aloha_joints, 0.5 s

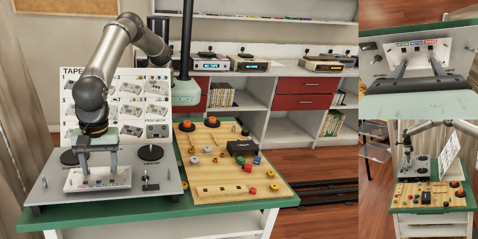R joints 24 61 13 54 -12 66 -13, 696 -222 85, 0 0 -100, -1 -100 0, 65. Torso joints 578. Base. Camera 1233 -111 509, -88 17 -45, 16 99 5
[0.425, 1.065, 0.223, 0.939, -0.211, 1.159, -0.220, 0.59, 0.578, 0.000, 0.000, 0.000]

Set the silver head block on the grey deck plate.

[0.425, 1.064, 0.223, 0.950, -0.210, 1.148, -0.218, 0.48, 0.578, 0.000, 0.000, 0.000]
